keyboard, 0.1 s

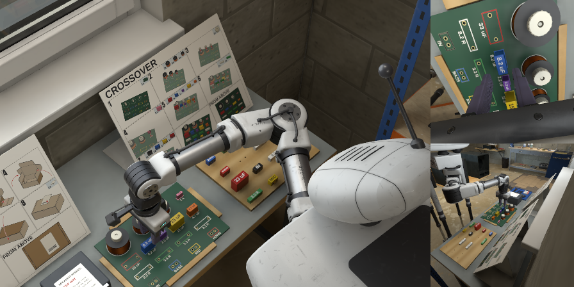R -156 1347 817, -1 100 0, -70 -1 71, 31. Base. Camera 2180, 0 77 63, 100 0 0

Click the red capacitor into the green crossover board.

> d16 r5 w13
